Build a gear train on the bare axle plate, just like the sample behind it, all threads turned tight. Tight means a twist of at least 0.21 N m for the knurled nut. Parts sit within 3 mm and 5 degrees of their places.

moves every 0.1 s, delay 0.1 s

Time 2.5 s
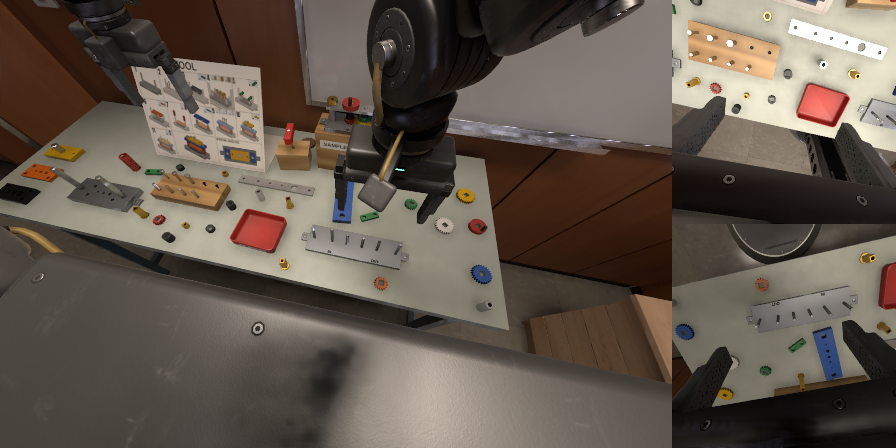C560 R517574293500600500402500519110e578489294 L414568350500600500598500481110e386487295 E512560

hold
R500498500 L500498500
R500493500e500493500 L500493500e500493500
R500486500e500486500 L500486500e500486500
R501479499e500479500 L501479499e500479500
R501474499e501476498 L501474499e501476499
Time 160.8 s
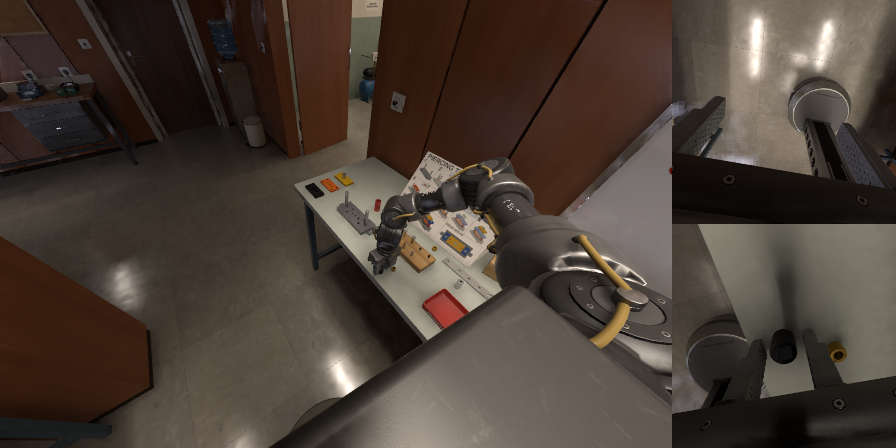C546 R541688363500600500585500553037e584577348 L356575265500600500588500548110e369493204 E472546

R500500500500500500476
hold
hold
hold
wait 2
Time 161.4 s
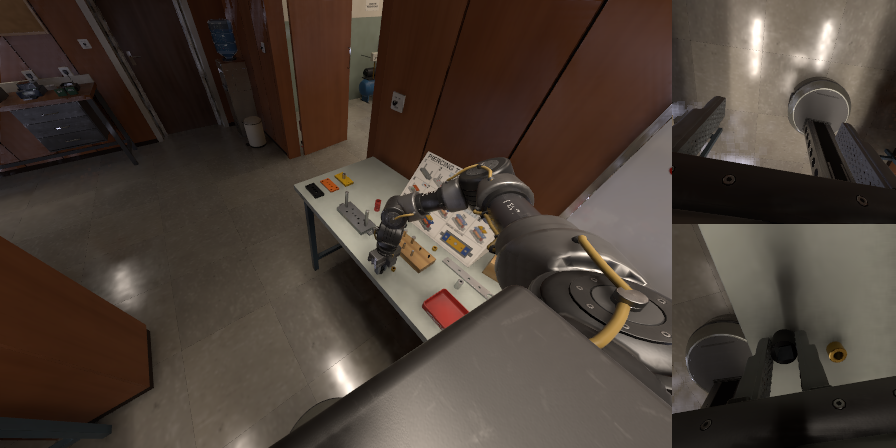C546 R541688363500600500585500553023e584577348 L356575265500600500588500548110e369493204 E472546

R500493500
R500482500
R500467500
R500454499e512471501
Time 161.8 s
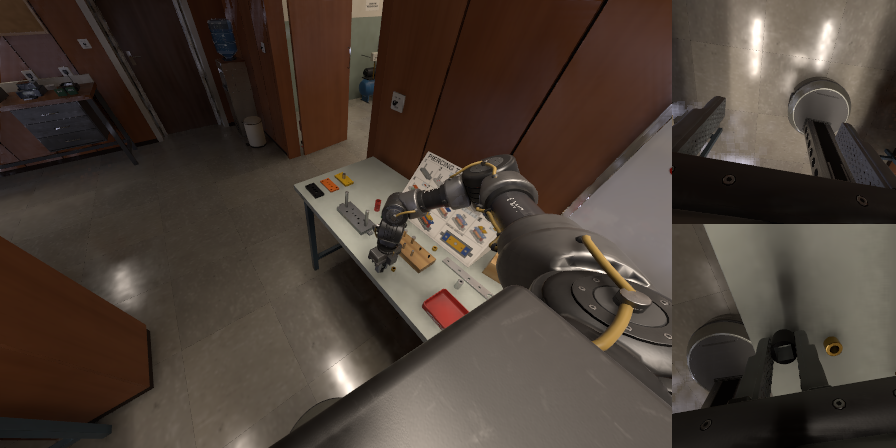C546 R541684363500600500585500553023e585575348 L356575264500600500588500548110e369493203 E472546

R499447498500494500500e511467501
R496447497500483500500e508467501
R493459495500472499500
R491477494499463499500
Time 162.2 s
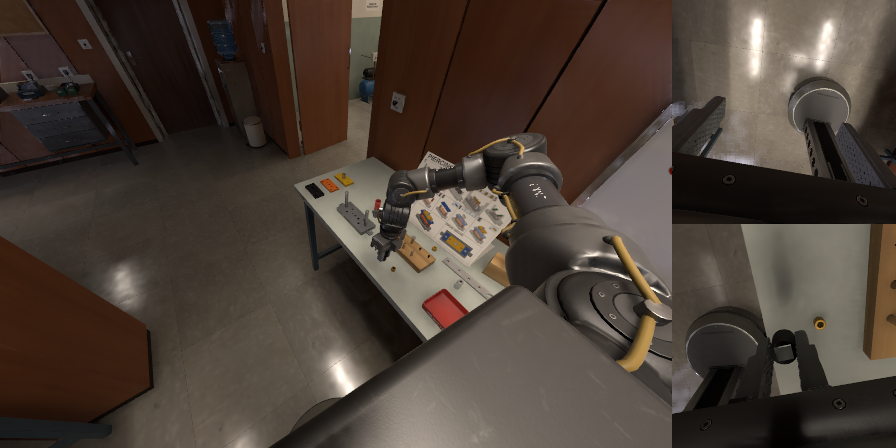C546 R540663363499600501576500565023e590563348 L356575265500600500588500548110e369493204 E472546

R491492494499463499500
R493499495499470500500
R495500497500482500500
R498500499500492500500
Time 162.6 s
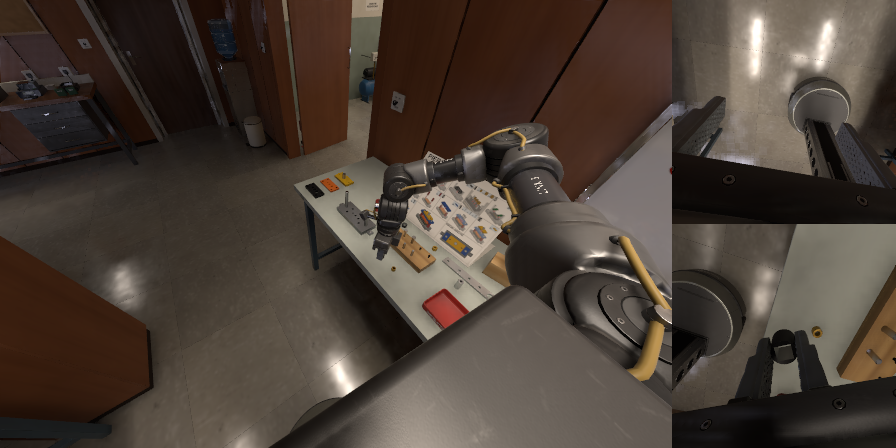C546 R537660360500600500540500592023e588559349 L356575265500600500588500548110e369493203 E472546

hold
hold
hold
B500500499
B497500493
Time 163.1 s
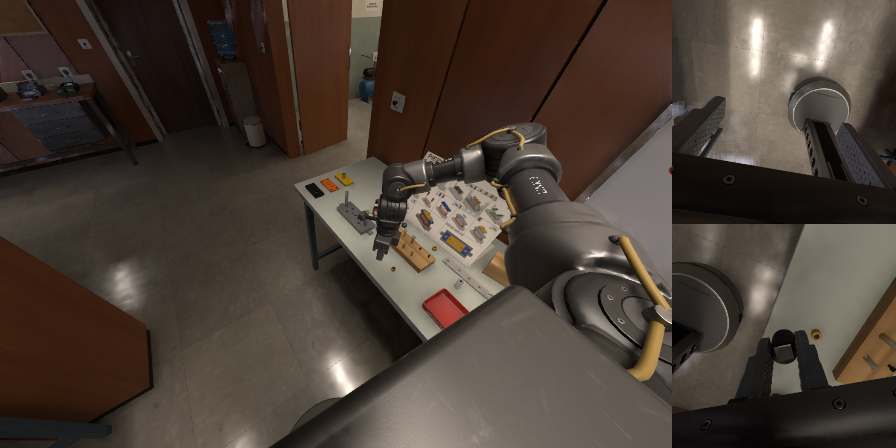C546 R537660360500600500537500593023e588559350 L356575265500600500588500548110e369493204 E472546

B492500482
B486500468
R504499498 L504498499 B480501457
B475501445
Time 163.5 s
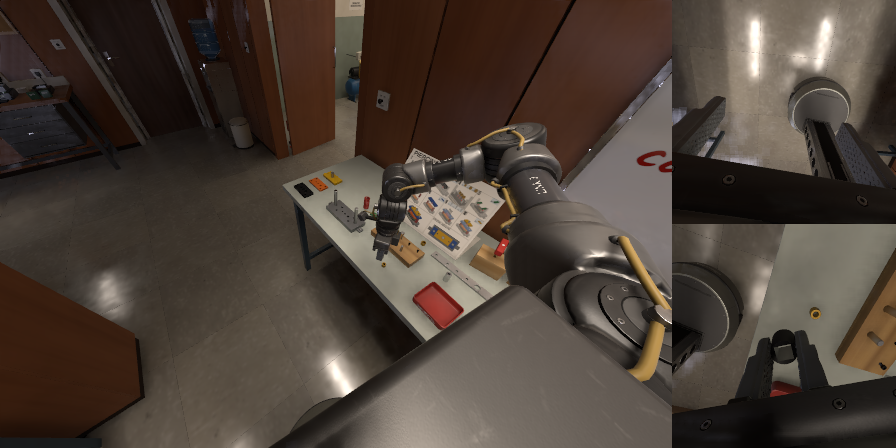C546 R537660360501600500537500593023e585559351 L357576264500600500588500548110e369493202 E472546

B472501438
R501500499 L501499500 B469502432
R500500499 L499500500 B466502426
B465502423
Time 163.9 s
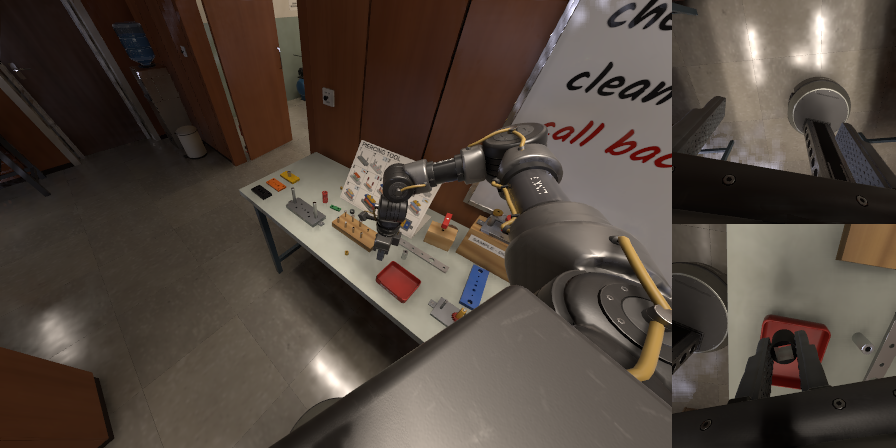C546 R537660360500600500537500593023e583559353 L356575265500600500588500548110e368493201 E472546

B467502425
B468502424
B470502430
B473502439
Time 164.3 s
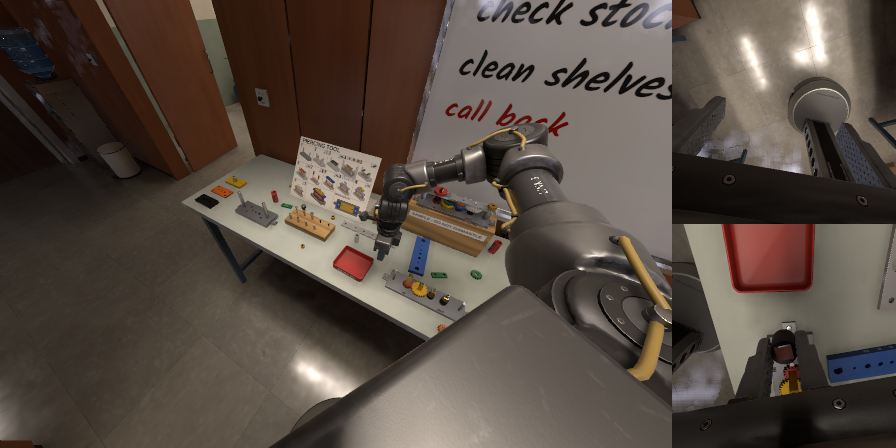C546 R537660360500600500537500593023e583559353 L356575265500600500588500548110e368493202 E472546

B478501450
R498499500 B483501462
R497499500 L497502499 B489501474
R497500501 L497502500 B495500486
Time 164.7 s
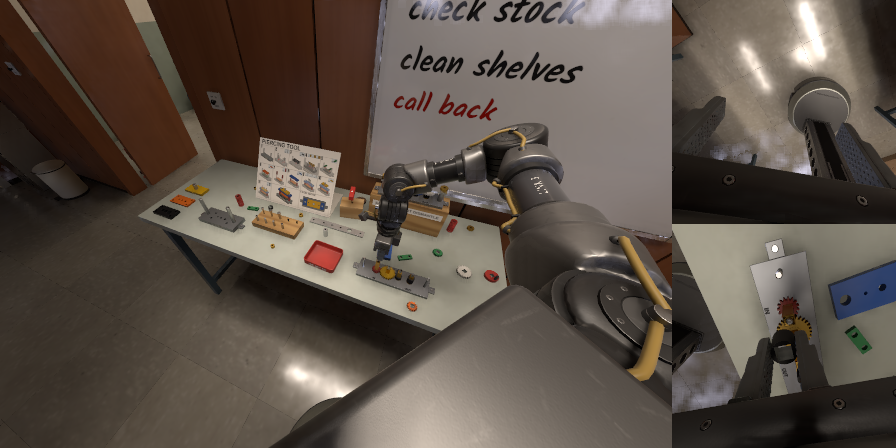C546 R537660360500600500537500593023e586559351 L356575265500600500588500548110e368493204 E472546

R497500502 L497501500
R497501502
hold
hold
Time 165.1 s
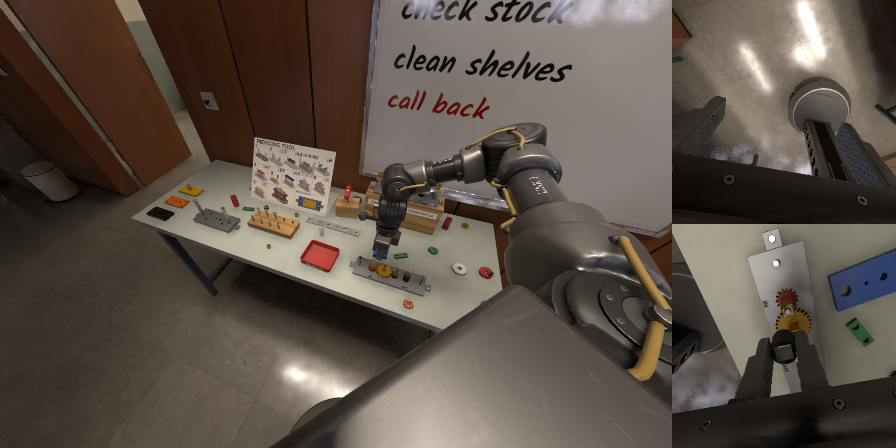C546 R537660360500600500537500593023e588559349 L356575265500600500588500548110e369493203 E472546

hold
L502499499
hold
hold
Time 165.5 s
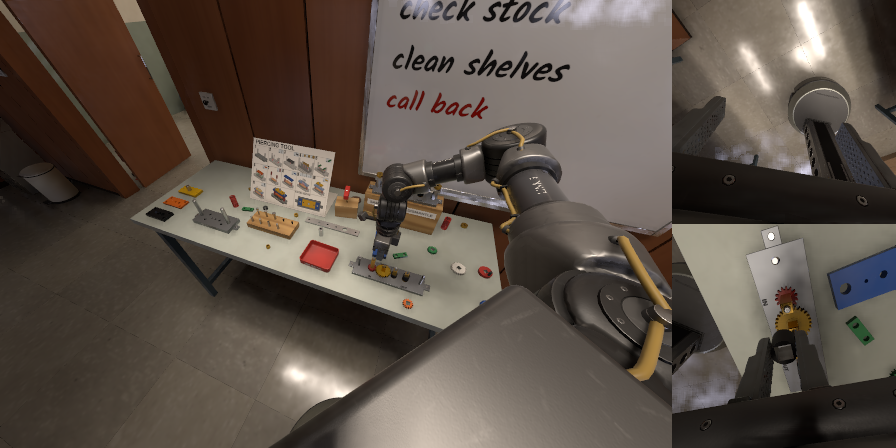C546 R537660360500600500537500593023e587559350 L356575265500600500588500548110e369493204 E472546

hold
hold
R500503504500499500500
R500506509500498500500
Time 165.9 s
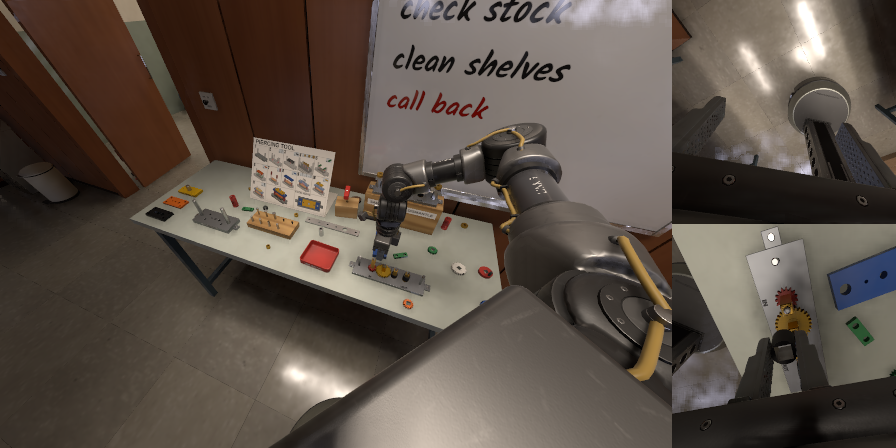C546 R537660360500600500537500593023e588559350 L356575265500600500588500548110e369493204 E472546

R499509508500498500500
R499510504
hold
R500503500
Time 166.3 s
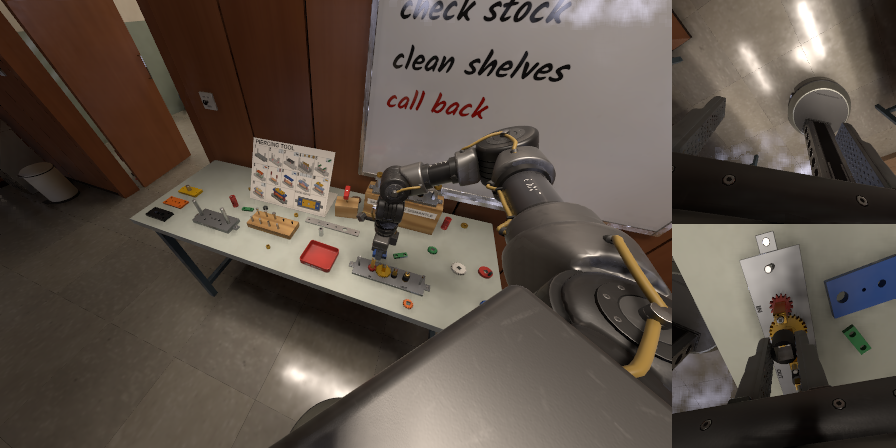C546 R536663363500600500535500594023e586560350 L356575265500600500588500548110e369493203 E472546

hold
hold
hold
R494504502
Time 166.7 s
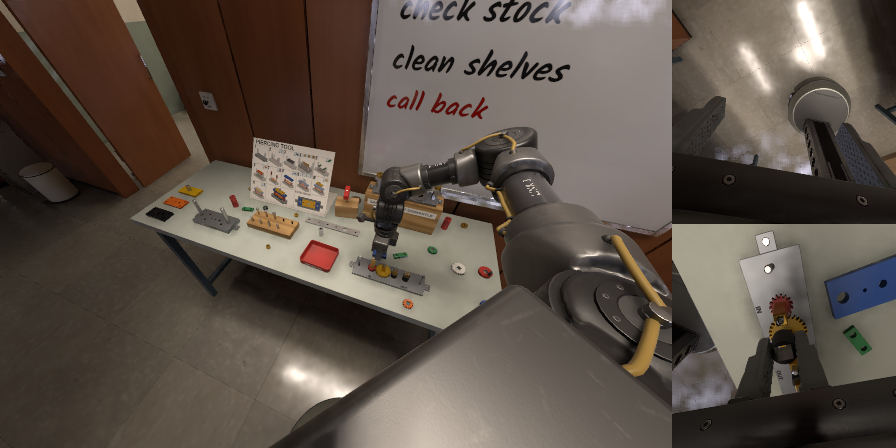C546 R536664363500600500535500594023e586561350 L356575265500600500588500548110e369493204 E472546

R489508504
R490511503
R495510501
R499508500
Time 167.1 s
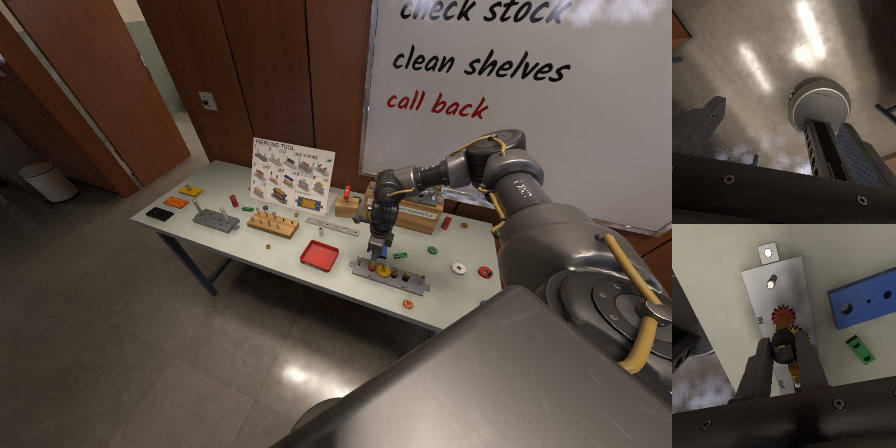C546 R533667364500600500535500594023e582563351 L356575265500600500588500548110e369493203 E472546

R500506500
R501506500
R500505499
R500503500
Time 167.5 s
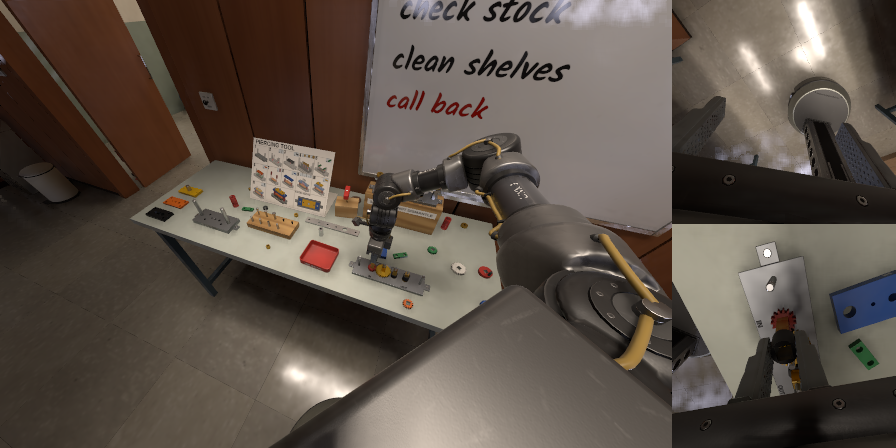C546 R533670364500600500535500594023e581565351 L356575265500600500588500548110e369493204 E472546

hold
R500500500
hold
hold
R500508500
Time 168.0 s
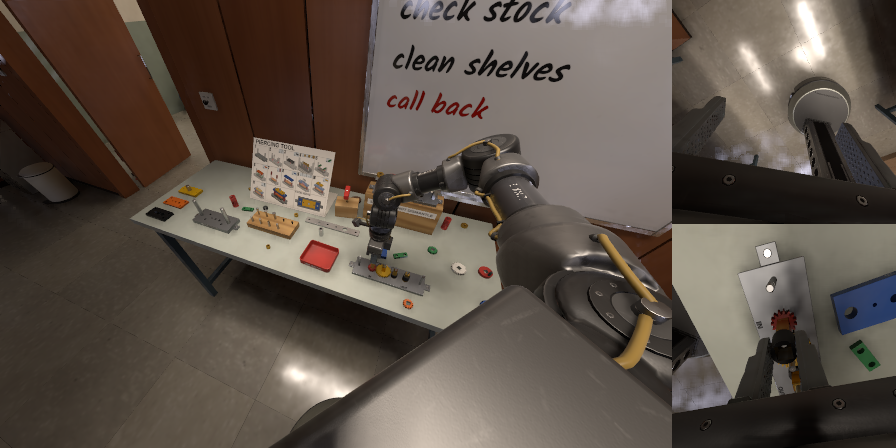C546 R533670364500600500535500594023e581565351 L356575265500600500588500548110e369493204 E472546

R500517500
R500523500
R500522500
R501517500
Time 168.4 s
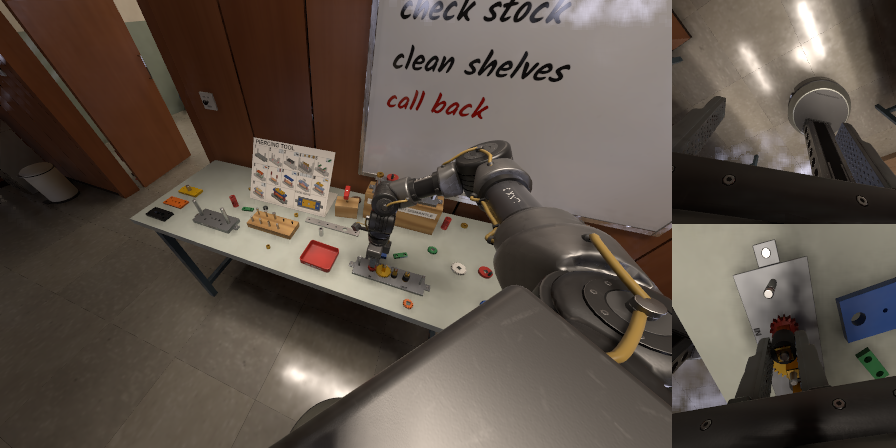C546 R533677364500600500535500594023e580569351 L356575265500600500588500548110e369493204 E472546

R500512500
R500506500
hold
R500500500
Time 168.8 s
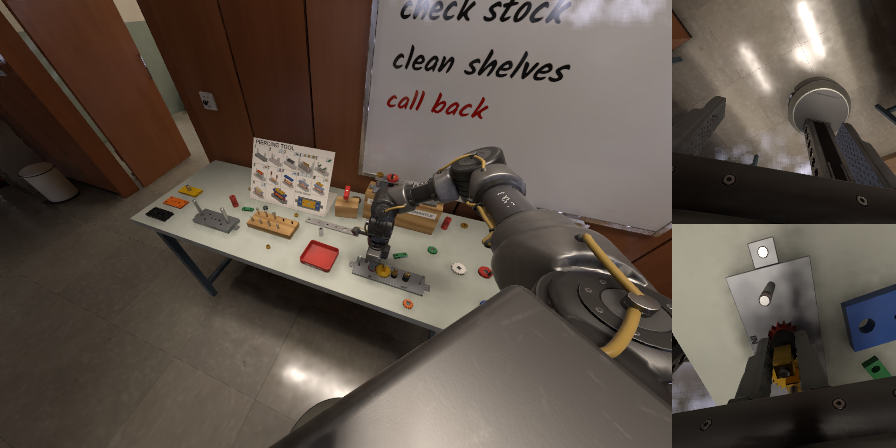C546 R533681364500600500535500594023e578572351 L356575265500600500588500548110e369493204 E472546

hold
hold
R500500500500500500510
hold
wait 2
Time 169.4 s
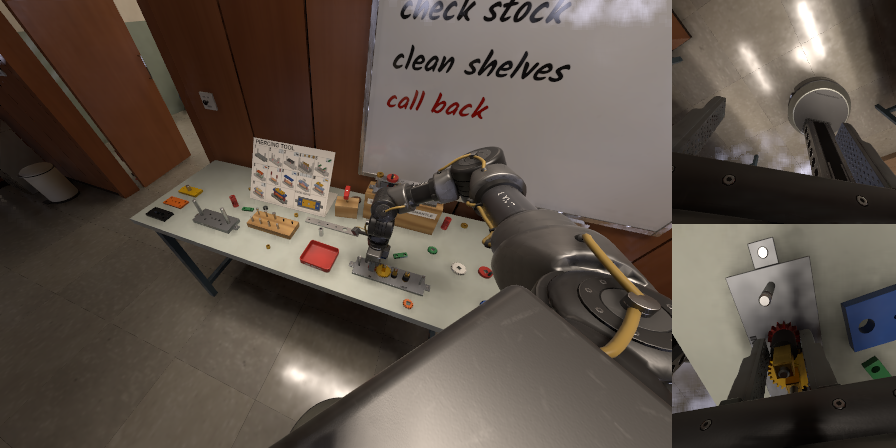C546 R533681364500600500535500594033e578572351 L356575265500600500588500548110e369493204 E472546

R500494500
R500483500
R501469500
R504457500500501500500
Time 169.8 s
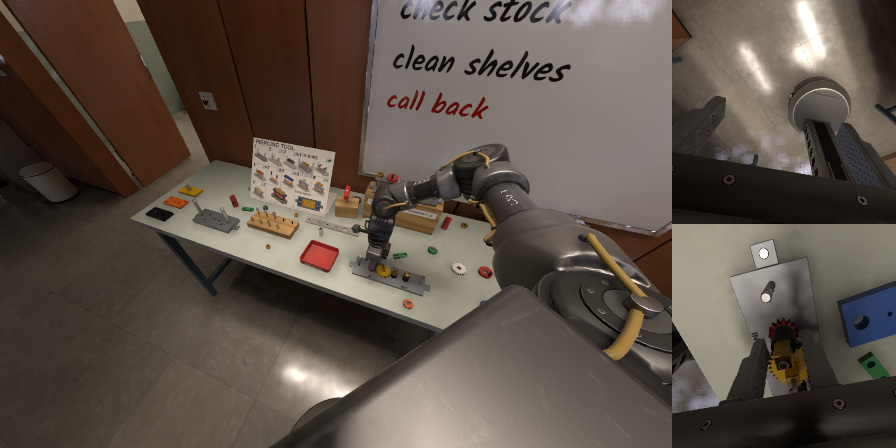C546 R533675364500600500535500594033e580568351 L356575265500600500588500548110e369493203 E472546

R516457505500504500520e522471496
R534469512500507500500
R549486517499509500500
R556496520499511500500
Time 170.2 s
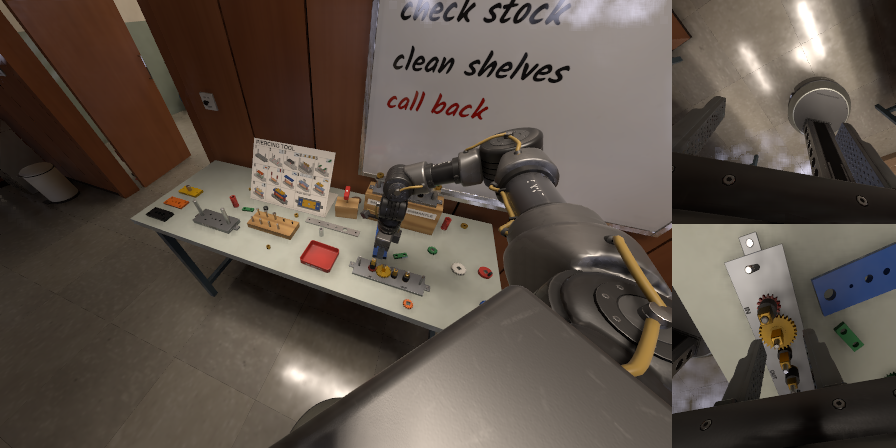C546 R542663367500600501541500591045e588561350 L357576265500600500588500548110e369493204 E472546

R557499521500511500500
R557500521500511500500
R556500520500511500500
R556500520500511500500
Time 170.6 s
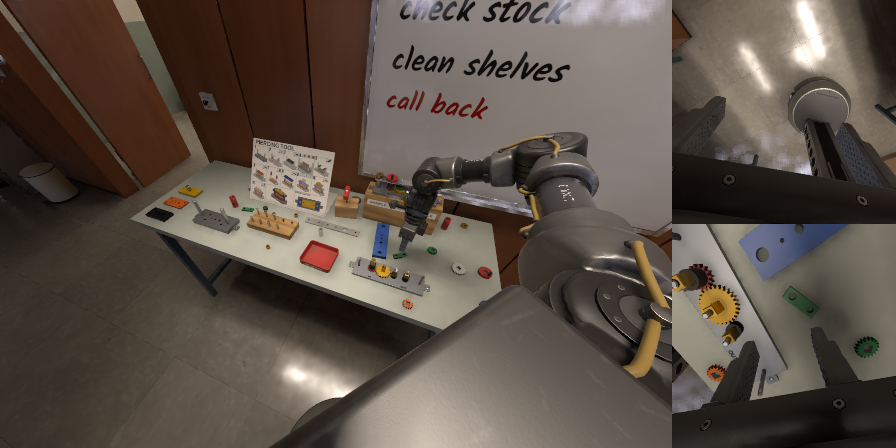C546 R564662376499600500554501584053e602560343 L356575265500600500588500548110e368493203 E472546

R556500520501511499500
R557500521501511499500e512498493
R554505519500511500500
R548513517500509500500
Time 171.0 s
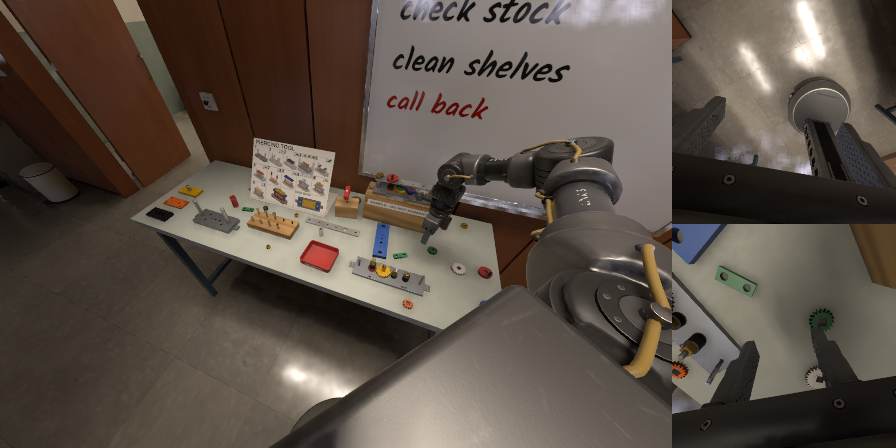C546 R589663385499600500568500574053e610560338 L356575265500600500588500548110e369493204 E472546

R535521512500507499500
R517523507
R505518502
R500510500
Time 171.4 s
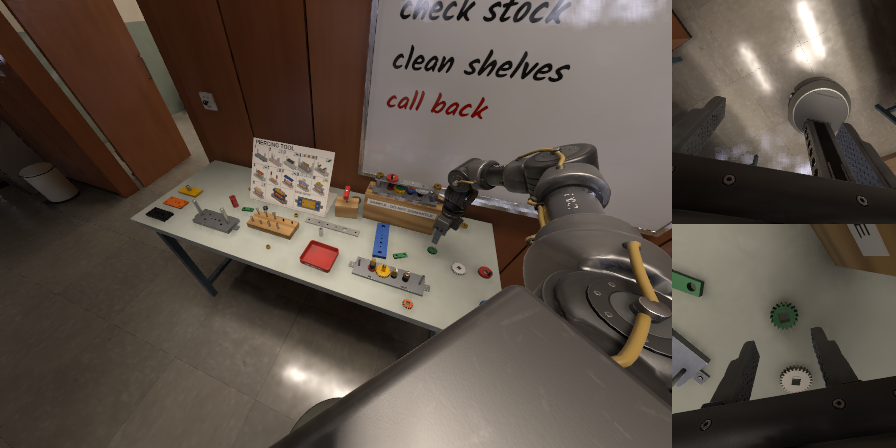C546 R598670389500600500572500569053e608564339 L356575265500600500588500548110e369493203 E472546

hold
hold
hold
R500510500
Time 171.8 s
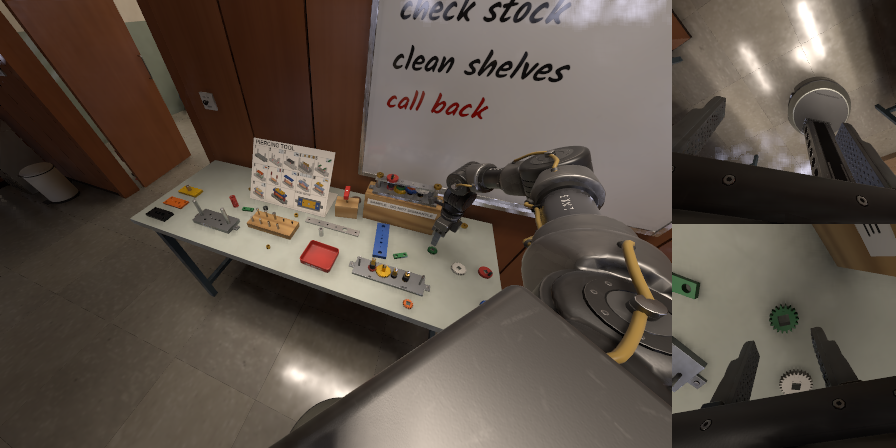C546 R598672389500600500572500569053e607565339 L356575265500600500588500548110e369493204 E472546

R500520500
R500529500
R500530500
R500527500
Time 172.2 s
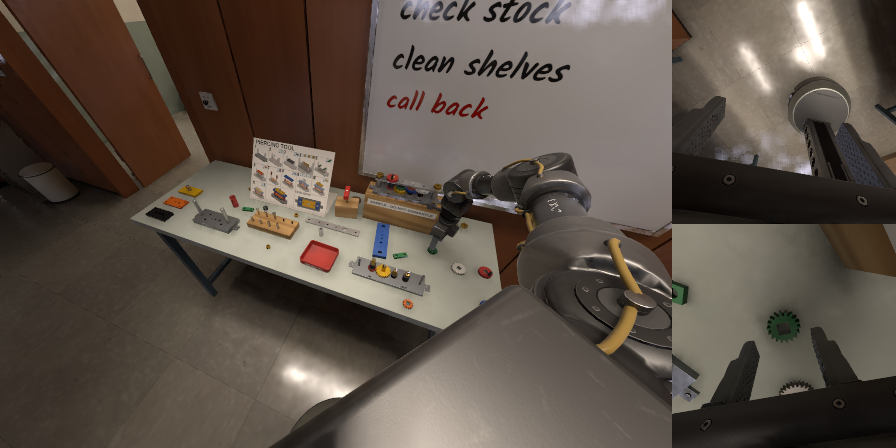C546 R599680389500600500572500569053e604569340 L356575265500600500588500548110e369493204 E472546

R500520500
R499515500
R500511499
R500506500
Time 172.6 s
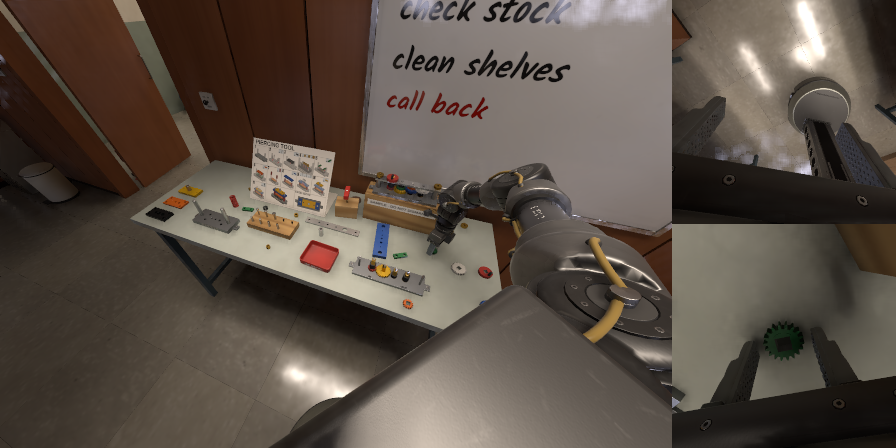C546 R598688389500600500572500569053e600576341 L356575265500600500588500548110e369493204 E472546

hold
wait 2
R500500500500500500476
hold
hold
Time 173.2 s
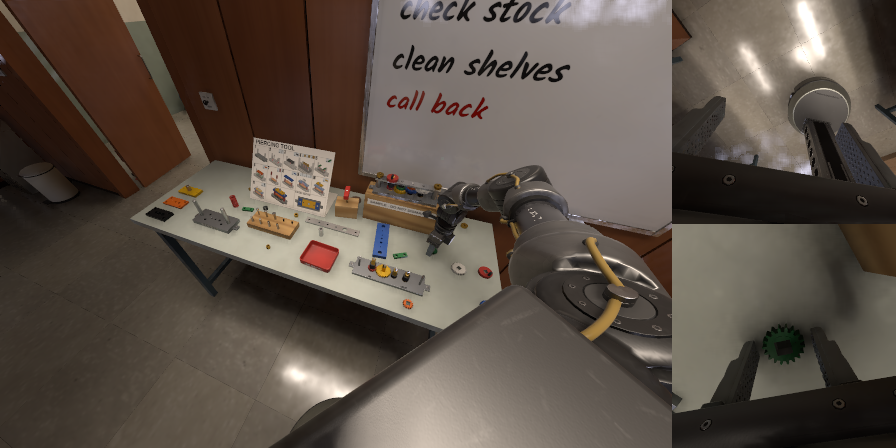C546 R598689389500600500572500569053e599578341 L356575265500600500588500548110e369493204 E472546

hold
hold
hold
R500493500
R500482500
